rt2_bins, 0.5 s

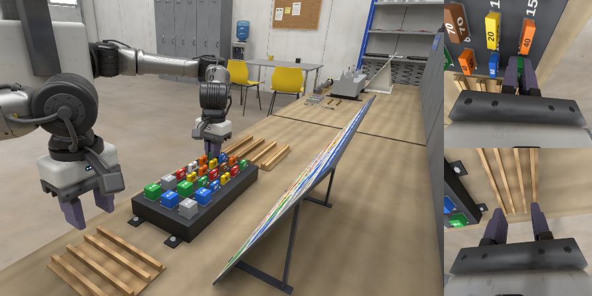R 564 -198 135, 0 0 -100, 0 -100 0, 40. L 510 225 62, 0 0 -100, -100 0 0, 8. Base. Camera 928 -386 409, -49 77 -41, 84 55 3

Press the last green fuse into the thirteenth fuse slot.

0 128 128 128 128 128 128 147 128 128 133 128 128 128 196 128 128 128
